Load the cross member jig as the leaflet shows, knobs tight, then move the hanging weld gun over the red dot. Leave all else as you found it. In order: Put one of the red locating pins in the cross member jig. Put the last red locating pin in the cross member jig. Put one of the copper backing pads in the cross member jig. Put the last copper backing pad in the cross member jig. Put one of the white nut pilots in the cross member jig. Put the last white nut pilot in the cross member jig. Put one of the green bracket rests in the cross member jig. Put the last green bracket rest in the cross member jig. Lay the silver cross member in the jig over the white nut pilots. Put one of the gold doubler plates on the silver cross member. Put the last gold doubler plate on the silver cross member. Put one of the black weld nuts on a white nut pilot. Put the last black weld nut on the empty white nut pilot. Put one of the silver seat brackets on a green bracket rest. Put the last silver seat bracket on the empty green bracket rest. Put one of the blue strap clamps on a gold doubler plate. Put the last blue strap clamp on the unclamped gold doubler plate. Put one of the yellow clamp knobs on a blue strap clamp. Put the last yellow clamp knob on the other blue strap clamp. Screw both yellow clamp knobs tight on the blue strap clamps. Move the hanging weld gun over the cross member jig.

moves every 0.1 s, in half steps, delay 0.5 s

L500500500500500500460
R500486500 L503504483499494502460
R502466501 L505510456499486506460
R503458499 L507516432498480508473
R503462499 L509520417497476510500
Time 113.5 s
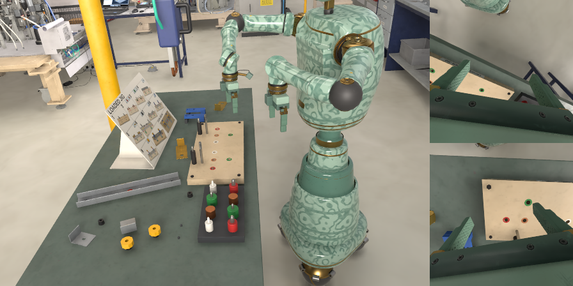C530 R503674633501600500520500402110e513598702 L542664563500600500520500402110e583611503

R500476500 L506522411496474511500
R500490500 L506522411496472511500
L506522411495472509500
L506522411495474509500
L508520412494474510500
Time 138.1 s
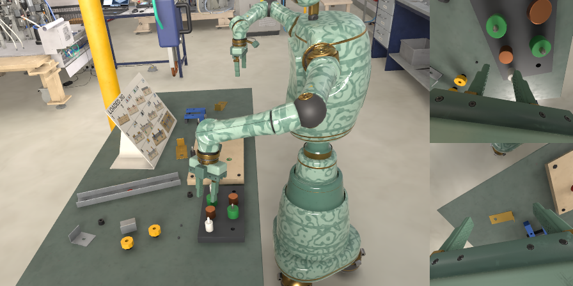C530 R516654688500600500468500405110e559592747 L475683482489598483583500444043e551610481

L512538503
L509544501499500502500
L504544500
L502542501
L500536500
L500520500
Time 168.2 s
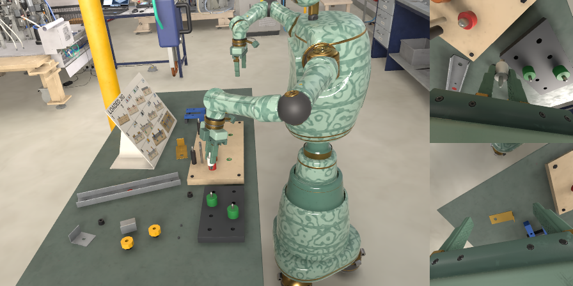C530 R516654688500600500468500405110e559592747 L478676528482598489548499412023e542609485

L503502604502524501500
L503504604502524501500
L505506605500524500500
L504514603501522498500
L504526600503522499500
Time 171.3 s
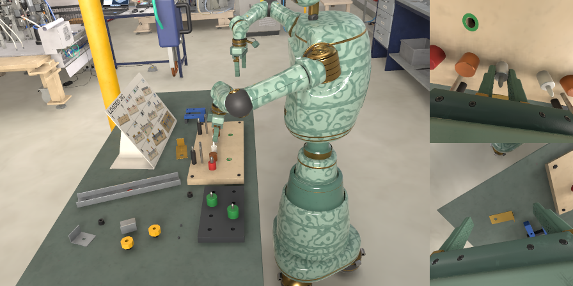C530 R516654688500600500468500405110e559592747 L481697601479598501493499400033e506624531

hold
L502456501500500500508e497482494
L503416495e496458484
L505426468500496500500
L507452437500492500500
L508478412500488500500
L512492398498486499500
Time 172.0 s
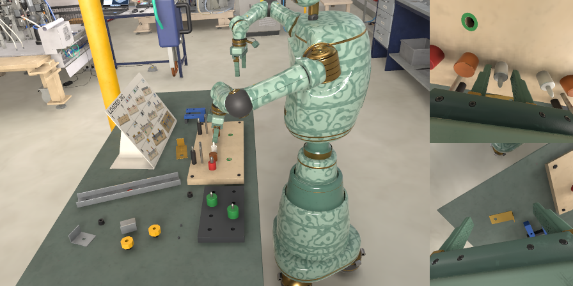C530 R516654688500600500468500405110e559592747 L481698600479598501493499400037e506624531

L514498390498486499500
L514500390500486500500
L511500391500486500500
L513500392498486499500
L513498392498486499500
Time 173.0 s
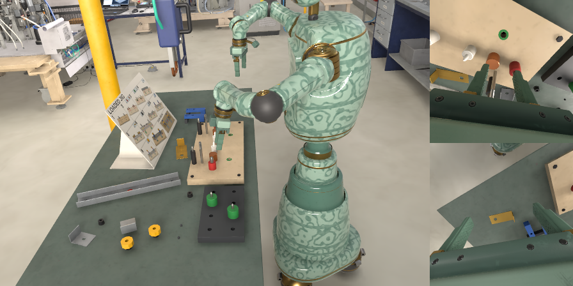C530 R516654688500600500468500405110e559592747 L485682558479598497511500401045e527613496

L511498391500486500500
L513498392500486500500
L512500393500486500500
L512500393500486500500
L512498398497486501500
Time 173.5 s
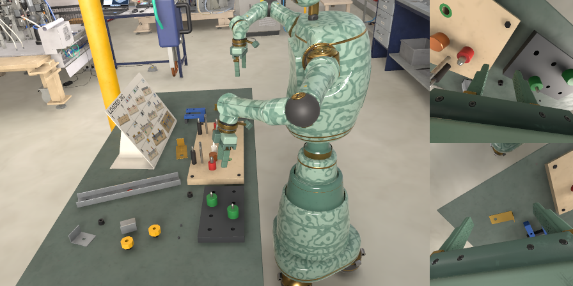C530 R516654688500600500468500405110e559592747 L488682528480598494524499403045e550610481

L511498407497488501500
L507498430500490500500
L506498455
L503500479
L500500496
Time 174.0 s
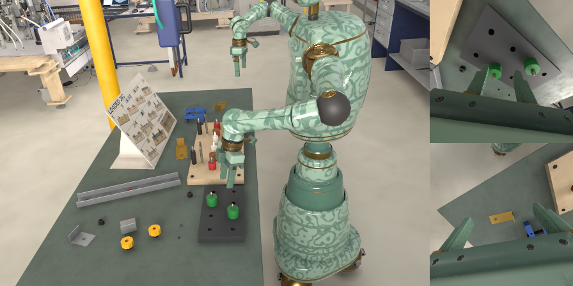C530 R516654688500600500468500405110e559592747 L492682497481598493537500407045e567608476

hold
hold
L506522501499498502504
L512544503497498501500
L510548503
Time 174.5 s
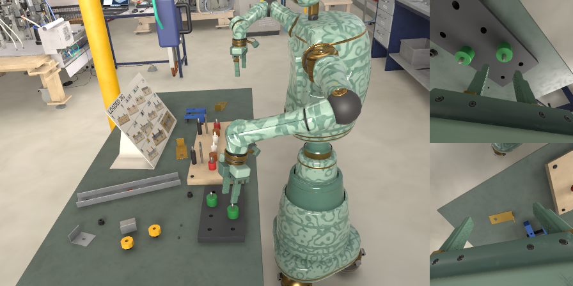C530 R516654688500600500468500405110e559592747 L493682481482598491544500410045e572607476

L503546502499500502500
L503542499
L503536499
L500522500
L500506500
hold
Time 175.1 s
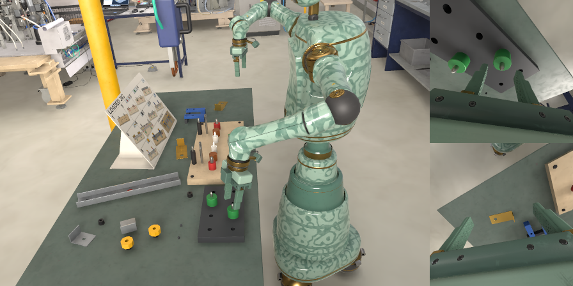C530 R516654688500600500468500405110e559592747 L495690481482598490544499410049e571607476

hold
L500498500500500500460
L500500500500500500460
L500500500500500500460
L500500500500500500490
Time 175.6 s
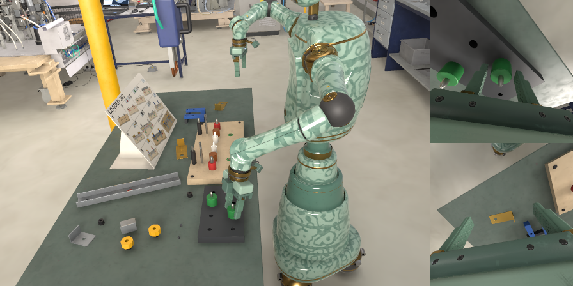C530 R516654688500600500468500405110e559592747 L495698481481598489544499410049e569609476

L500500500500500500490
L500500500500500500490
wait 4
L502466501
L501434510
L501434542500508500500
L499454576500514500500
L496476597500518500500
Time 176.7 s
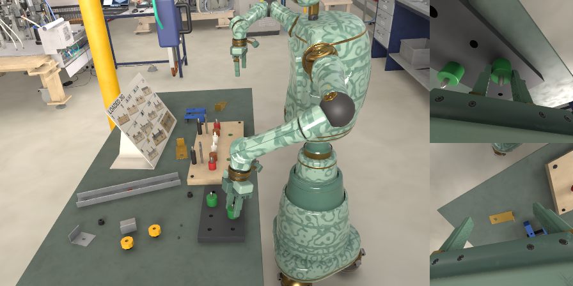C530 R516654688500600500468500405110e559592747 L495698481481598489544499410035e568609476

L496492605501520498500
L497498607501520498500
L498496606500518500500
L499496608502520501500e445508511
L498496610502520501500e433504519
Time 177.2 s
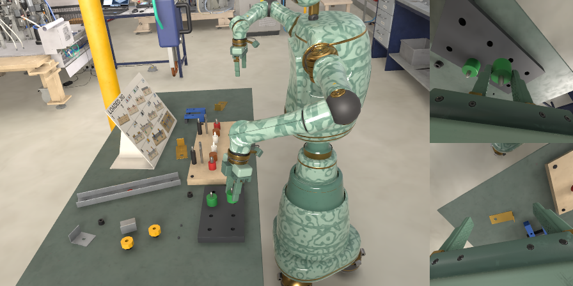C530 R517654688500600500468500405110e559592747 L495686490480598490540499408035e571607476

L497496607500520500500e428508523
L498498606501520498500
L499498608501520498500
L498496606500518500500
L497500603502518501500
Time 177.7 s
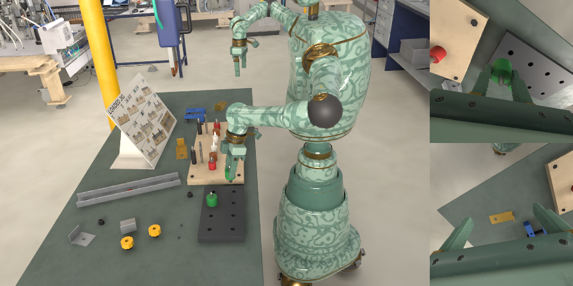C530 R516654688500600500468500405110e559592747 L494685519479598494522499402035e559610478

L498506594503518499500
L500518563501512498500
L501526533500506500500
L500516512
L502504501
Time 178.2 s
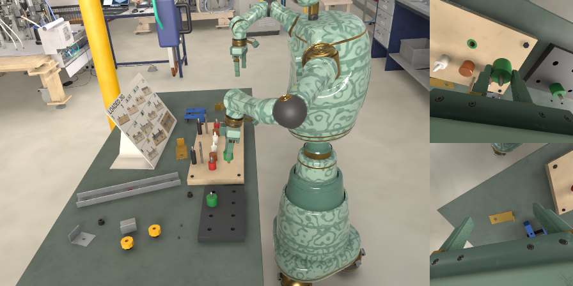C530 R516654688500600500468500405110e559592747 L494685549479598498504499400035e538613488

hold
hold
L503502499502500501500
L504508500
L504514500
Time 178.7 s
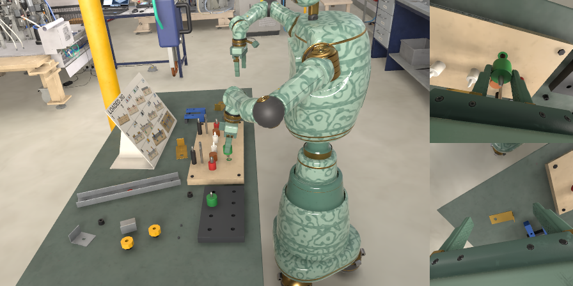C530 R516654688500600500468500405110e559592747 L493689564480598500494499400035e526617497

L503516499499500502500
L503518499
L502518501
L500518500
L500516500
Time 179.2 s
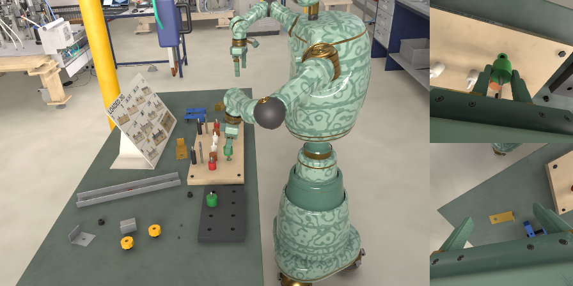C530 R516654688500600500468500405110e559592747 L494691564479598501494500400035e527618497

hold
L500500500
hold
hold
L500500500500500500514
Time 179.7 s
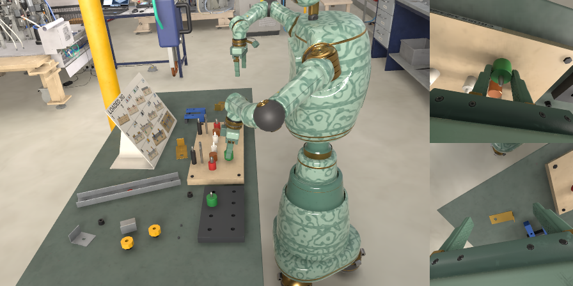C530 R516654688500600500468500405110e559592747 L494696564479598501494500400035e527621498

hold
hold
hold
hold
hold
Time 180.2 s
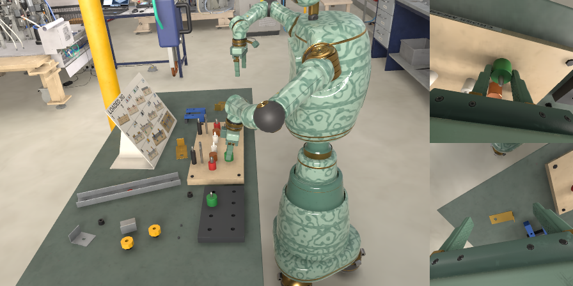C530 R516654688500600500468500405110e559592747 L494697564479598501494499400037e527621498

L503456499
L501418494
L496426472500494500500
L488454446500488500500
L480478421501484498500
L475494404501480498500
L474498399500476500500
L474500399500476500500
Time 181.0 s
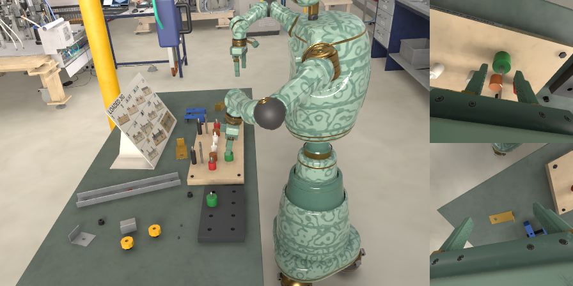C530 R516654688500600500468500405110e559592747 L494688564478598501494500400049e527617496

L476500400500478500500
L476500400500478500500
L474500399500478500500
L474500399500478500500
L476500402499478502500
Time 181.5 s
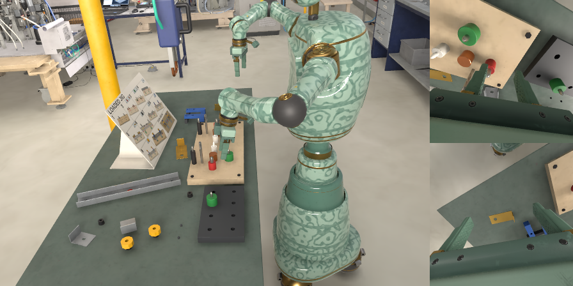C530 R516654688500600500468500405110e559592747 L489682545479598499508500400049e541612486

L479500411497480501500
L482498432500484500500
L488498453500488500500
L494498478
L499498495
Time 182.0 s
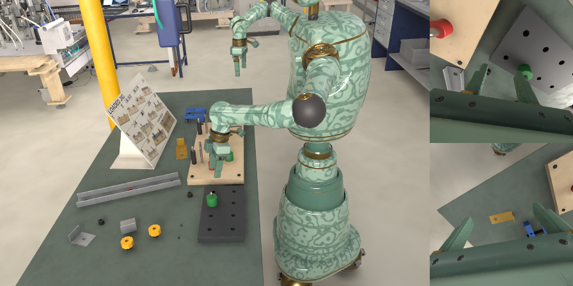C530 R516654688500600500468500405110e559592747 L481683514480598494531501405049e552610481

hold
hold
L506522501497500501500
L511544502
L508548502
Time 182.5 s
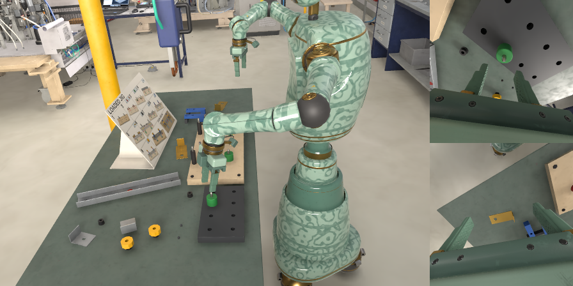C530 R516654688500600500468500405110e559592747 L477683497482598492544501410049e554610480

L504546500
L503542499
L502536501
L500520500
hold
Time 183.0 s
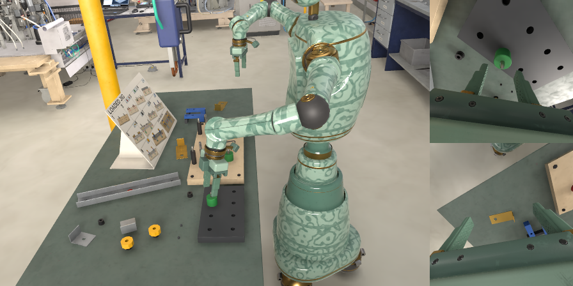C530 R516654688500600500468500405110e559592747 L478689497481598490544499410049e553611480

hold
L502498501
L502498501500500500460
L500500500500500500460
L500500500500500500460
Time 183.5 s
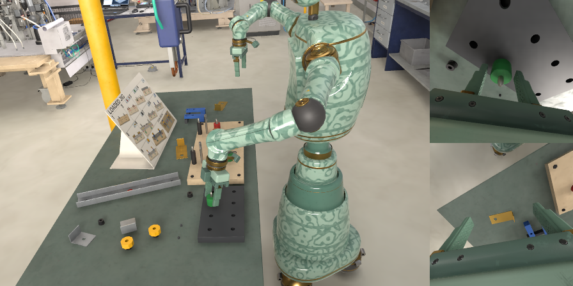C530 R516654688500600500468500405110e559592747 L478698497481598490543499410049e551614481

L500500500498500499490
L500500500500500500490
L500500500500500500490
hold
hold
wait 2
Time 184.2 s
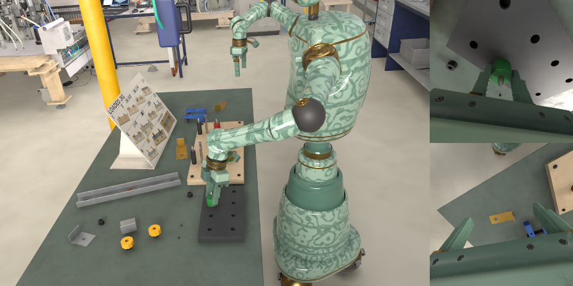C530 R516654688500600500468500405110e559592747 L478698498481598490543499410035e551614481

L502466501
L504434509500502500500
L509432540500510500500
L513446573500518500500e498484499
L515464597500524500500e486488504
L516478607500528500500
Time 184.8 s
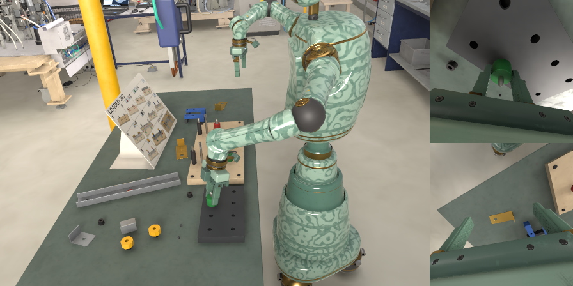C530 R516654688500600500468500405110e559592747 L478697498482598490543499410035e551614481

L517486608500528500500
L517486608500528500500
L519486609500528500500
L517486608501528498500
L519484606501528498500
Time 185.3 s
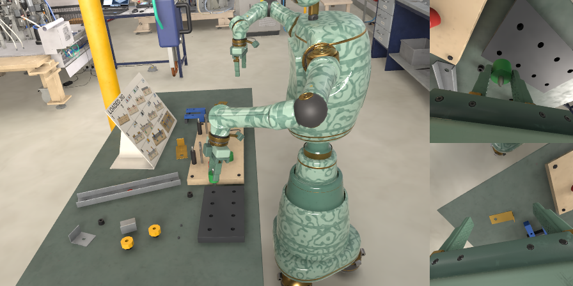C530 R516654688500600500468500405110e559592747 L481683515480598493530499405035e552610480

L519484606500528500500
L519488606502528501500
L519492609502528501500
L519500606501528498500
L519508606501528498500
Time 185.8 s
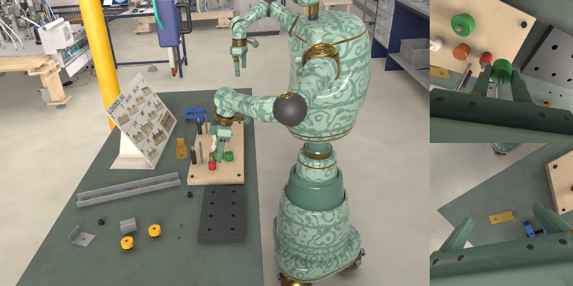C530 R516654688500600500468500405110e559592747 L486680544479598498504499400035e540611486

L519512606500528500500
L519512606502528501500
L517512605502526501500
L520514604501526498500
L518518599501526498500
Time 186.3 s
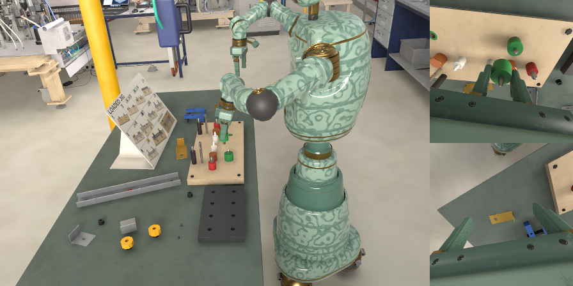C530 R516654688500600500468500405110e559592747 L491679574480598504477499403035e522613501

L515522588502524501500
L510528557502516501500
L505528526
L500516507
L500504500
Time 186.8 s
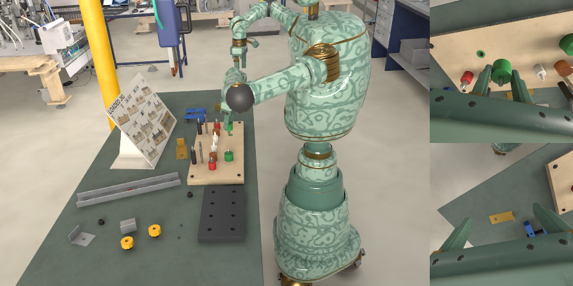C530 R516654688500600500468500405110e559592747 L496683604482598509453499412035e507616524

hold
L501498498500502500500
hold
hold
L497502501
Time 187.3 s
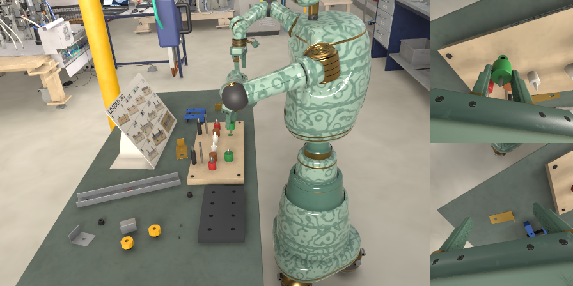C530 R516654688500600500468500405110e559592747 L498689614483598511444500417035e504621537

L495508501
L497514501
L498516499
L500516500
L502518501
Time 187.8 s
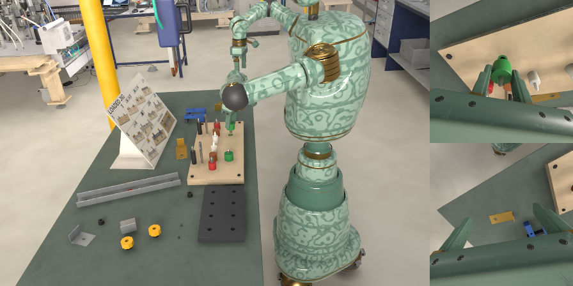C530 R516654688500600500468500405110e559592747 L498690614483598511444500417035e504621537

L500520500
L500516500
L500508500
hold
hold
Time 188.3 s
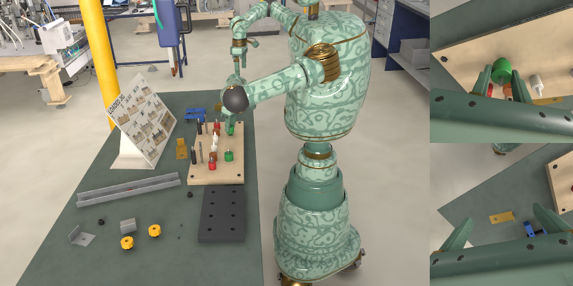C530 R516654688500600500468500405110e559592747 L497694615483598511444500417035e504623538

L500500500500498500514
hold
L501500498
hold
hold
hold
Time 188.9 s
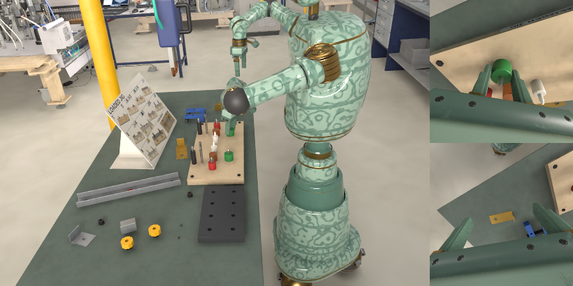C530 R516654688500600500468500405110e559592747 L497697615483598511444500417035e505625538

hold
L500456500500500500523
L502416501
L503426499e494460494
L501454498500502500500
L500464500
L500468500
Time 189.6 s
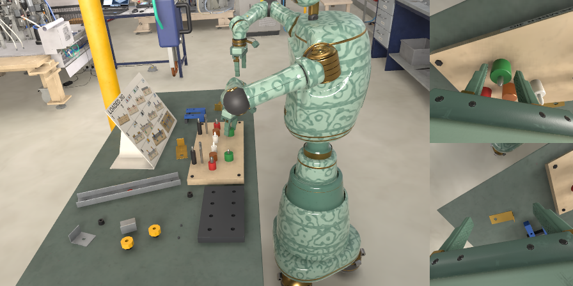C530 R516654688500600500468500405110e559592747 L497698614483598511444500417049e505625538

L502480501
L503492499
hold
hold
B501501499
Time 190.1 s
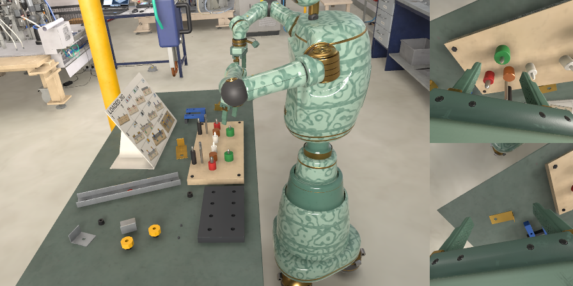C530 R516654688500600500468500405110e559592747 L497681614483598511444500417072e503616536

B503508490
B508521475
B514535459
B518544448
B519548443
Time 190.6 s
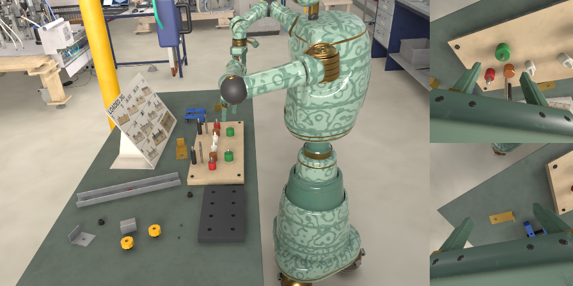C530 R516654688500600500468500405110e559592747 L497679614483598511444500417072e503614536

B519547444
B517540452
B512529465
B506516482
hold
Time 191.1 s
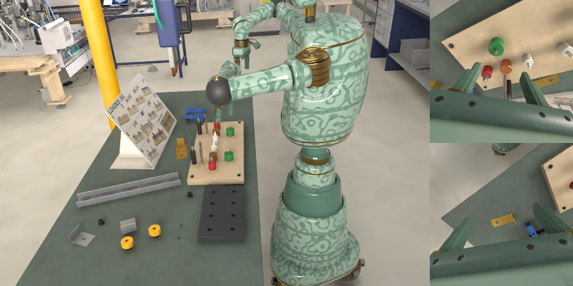C530 R519654683500600500457500410110e568592737 L491679612484598513435500424072e488614534

hold
hold
hold
hold
hold
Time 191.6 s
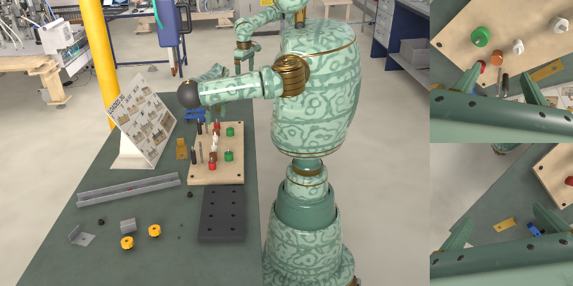C530 R521654676500600500444500417110e578592722 L483679610487598516424500435072e468614534

hold
hold
hold
L477502477502490501500
L451506453502482501500
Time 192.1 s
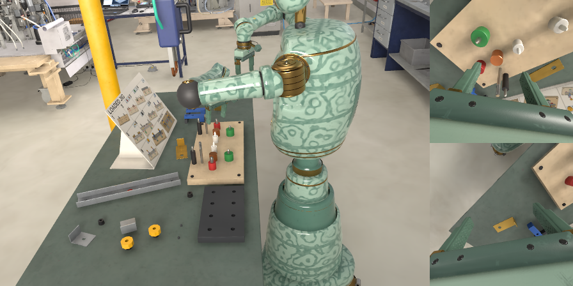C530 R521654676500600500444500417110e578592721 L483679610486598516424500435072e468614533

L435508436502476501500
L427510431502472504500
L423510429502470504500
L426510428502470504500
L424510427502470504500
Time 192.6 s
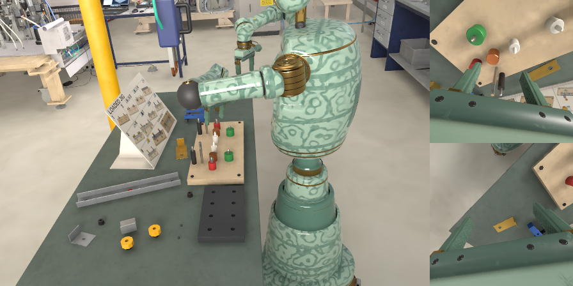C530 R521654677500600500444500417110e578592721 L479679607485598515427500431072e468614531

L424510427501470503500
L424508427501470503500e519508453
L424508427501472505500
L424510427501472505500
L424508427500470504500
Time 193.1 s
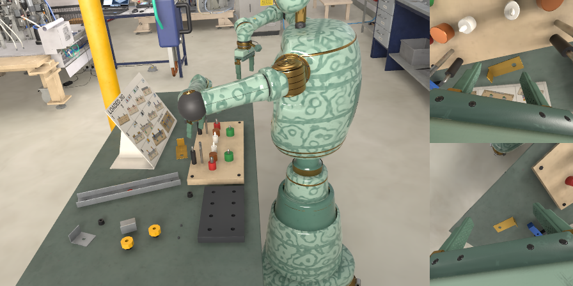C530 R521654677500600500444500417110e578592721 L459682588479597513448500415072e470614511

L424510427500470504500
L426510428501470503500
L425510426501470503500
L424508427501472505500
L424508427501472505500
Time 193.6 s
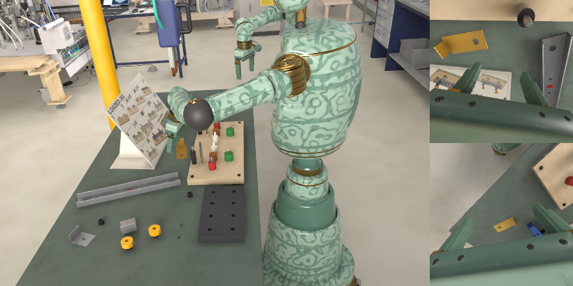C530 R521654677500600500444500417110e578592721 L437685568473596507474500403072e475616498

L426510428500470504500
L431510431498472503500
L436506439500476504500
L450504454500480504500
L469504470498488503500
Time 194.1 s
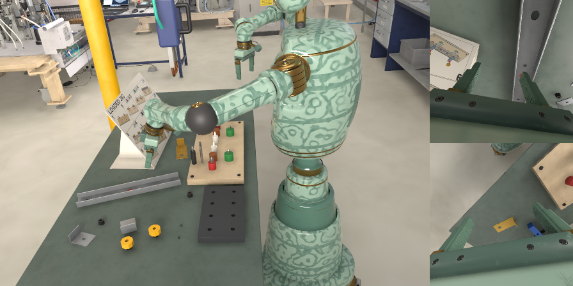C530 R521654677500600500444500417110e578592721 L416688547469595500502501400072e478617493

L487502487
L497500498499498502500
hold
hold
L502498501
